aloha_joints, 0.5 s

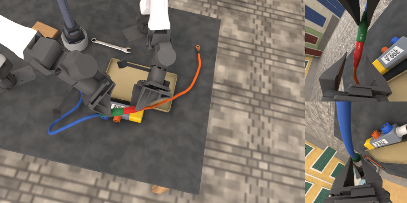R joints 41 -1 112 22 86 -55, 402 -40 149, 51 52 -69, -82 5 -57, 23. L joints 21 1 141 -27 68 107, 419 51 133, 65 -65 -39, -56 -7 -82, 51. Camera 680 -115 867, -31 28 -91, 49 86 10
[0.369, 0.020, 2.461, -0.478, 1.185, 1.863, 0.67, 0.709, -0.011, 1.949, 0.391, 1.504, -0.958, 0.31]

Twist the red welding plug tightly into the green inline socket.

[0.232, -0.127, 2.466, -0.324, 1.098, 1.814, 0.67, 0.701, 0.036, 1.993, 0.299, 1.455, -0.907, 0.18]
